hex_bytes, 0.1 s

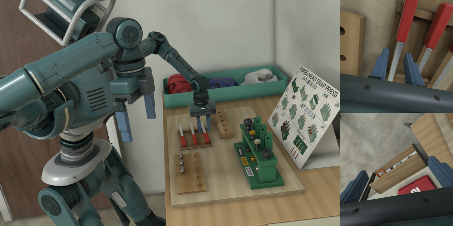R -109 325 727, 0 100 0, 38 0 92, 110. L 69 683 1404, 0 100 0, -100 0 -6, 28. Base. Camera 735, -5 39 92, 99 12 0

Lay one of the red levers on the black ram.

8008008008008008000008007FD832800800800BF4800800800
